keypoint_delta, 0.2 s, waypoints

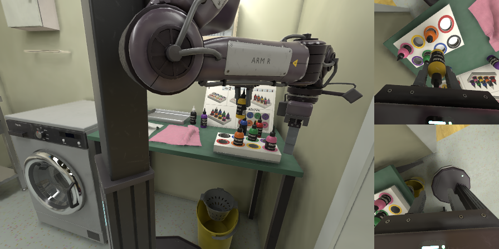R 279 186 406, 0 100 1, -56 0 -83, 49. L 239 132 696, 16 98 14, -62 -1 78, 37. Base. Camera 343, 1 32 95, 100 -4 0

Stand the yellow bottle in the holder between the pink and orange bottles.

R498499500500501499500501499 L497499500504500495498500503 B507469456
